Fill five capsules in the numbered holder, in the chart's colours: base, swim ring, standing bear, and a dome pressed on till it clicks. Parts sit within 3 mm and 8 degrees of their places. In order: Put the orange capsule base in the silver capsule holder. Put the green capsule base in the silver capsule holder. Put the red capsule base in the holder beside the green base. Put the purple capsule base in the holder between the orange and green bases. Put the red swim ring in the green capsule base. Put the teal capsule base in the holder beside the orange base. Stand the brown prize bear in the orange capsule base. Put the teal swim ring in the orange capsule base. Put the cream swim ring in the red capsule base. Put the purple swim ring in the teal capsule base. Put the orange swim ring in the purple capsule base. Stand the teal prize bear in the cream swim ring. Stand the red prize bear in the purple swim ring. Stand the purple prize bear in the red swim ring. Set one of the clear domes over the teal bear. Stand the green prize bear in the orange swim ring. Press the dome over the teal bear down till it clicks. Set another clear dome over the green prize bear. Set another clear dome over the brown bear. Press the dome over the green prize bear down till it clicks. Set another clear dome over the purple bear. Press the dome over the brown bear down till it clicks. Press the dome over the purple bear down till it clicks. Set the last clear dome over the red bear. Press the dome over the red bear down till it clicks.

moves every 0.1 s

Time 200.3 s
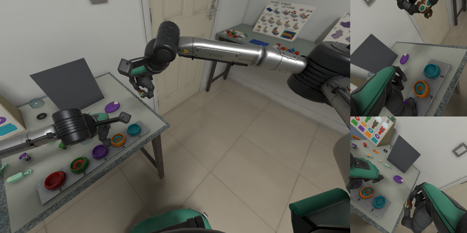C549 R473579342500600500424500565009t517529606i518563608m506544566r490541558l479541553e576534312 L442605317500600500532500405029t516483607i516423607m506456574r490461565l479461559e381551244 E486542

R474525480 L476489473500516500500r500499501
R469530478 L470497468500519500500
R468531477 L465499463499519500500
R468531477 L462499459499518500500
R469531476 L462500458499518500500
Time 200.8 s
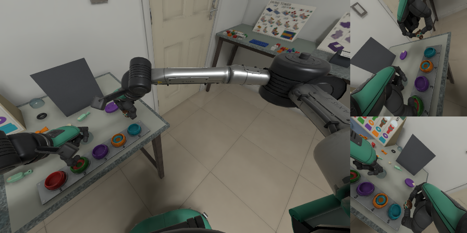C549 R457594331501600500424500565009t517529606i518563608m506544566r490541558l479541553e563540315 L426604300500600500500500400029t516483607i516423607m506456574r490460566l479461559e373539213 E486542

R470530477 L462500458500519500500
R472528479500501501500 L462500458500519500500
R478521484 L462500459499518500500e521472445
R485515488 L462500461499517500500e522474454
R492508494500500500500 L463500462500517500500e523480462
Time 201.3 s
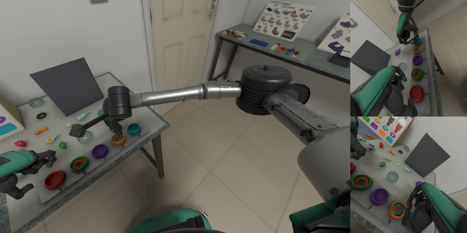C549 R446605322500600500424500566009t517529606i518563608m506544566r490541558l479541553e550547314 L407604279500600500469500405029t516483607i516423607m506456574r490460566l479461559e382524182 E486542

L463499462500517500500e522487467
L464500461499518500500
L464499461499519500500
L463500459500519499500
L463500459500519499500
